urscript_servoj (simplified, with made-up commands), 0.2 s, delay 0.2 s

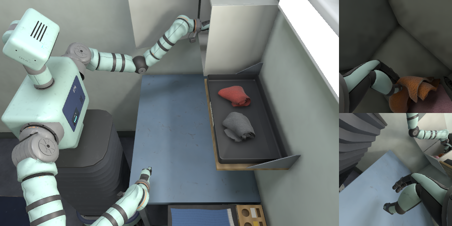R joints 33 71 -62 116 111 -34 -46, 340 -176 102, 4 20 -98, 18 96 21, 40, tips 13 13 104, 17 65 105, 4 66 105. L joints 55 28 18 79 34 -62 17, 701 396 465, 73 4 -69, -68 -13 -72, 4, tips 10 -29 104, 17 -45 105, 3 -47 105. Torso joints 336. Base. Camera 468 -588 1072, -2 63 -77, 100 1 -2
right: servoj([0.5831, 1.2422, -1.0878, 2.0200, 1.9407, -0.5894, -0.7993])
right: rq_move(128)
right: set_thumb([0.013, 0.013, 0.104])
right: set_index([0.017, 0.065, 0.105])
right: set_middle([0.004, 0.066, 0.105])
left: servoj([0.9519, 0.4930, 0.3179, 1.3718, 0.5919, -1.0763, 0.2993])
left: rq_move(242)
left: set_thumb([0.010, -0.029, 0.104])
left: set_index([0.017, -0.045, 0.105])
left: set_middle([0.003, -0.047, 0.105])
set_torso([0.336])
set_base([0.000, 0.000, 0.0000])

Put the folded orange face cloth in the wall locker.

right: servoj([0.5843, 1.2441, -1.0873, 2.0221, 1.9406, -0.5895, -0.7973])
right: set_index([0.018, 0.065, 0.105])
left: servoj([0.9514, 0.4612, 0.3817, 1.4201, 0.6074, -1.1809, 0.3819])
left: rq_move(255)
left: set_thumb([0.014, -0.044, 0.099])
left: set_index([0.016, -0.035, 0.101])
left: set_middle([0.004, -0.042, 0.102])
